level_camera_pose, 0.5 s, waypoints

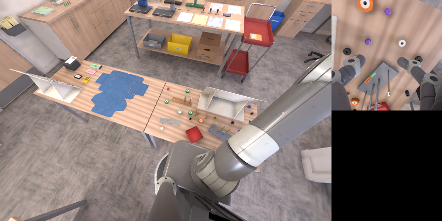R 614 797 238, 0 100 0, -3 0 -100, 64, tips 0 -55 176, 30 124 157, 0 32 178, -30 124 157. Base. Camera 1722, 0 88 48, 100 0 0
R654699309500600500497500400064t500500500i500500500m500500500r500500500 B500500500

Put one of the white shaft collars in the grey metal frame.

R655712297500600500485500401040t500522500m500498500r500501500
